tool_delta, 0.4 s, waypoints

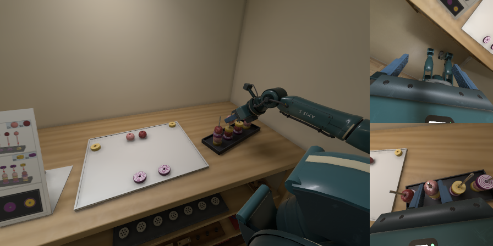R 203 335 594, -42 70 57, 80 0 60, 33. L -363 124 53, 0 100 0, 75 0 66, 110. Base. Head -41 31. Camera 447, 0 51 86, 100 0 0

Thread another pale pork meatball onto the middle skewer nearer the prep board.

R482499517500500500495 L500500500 E500500
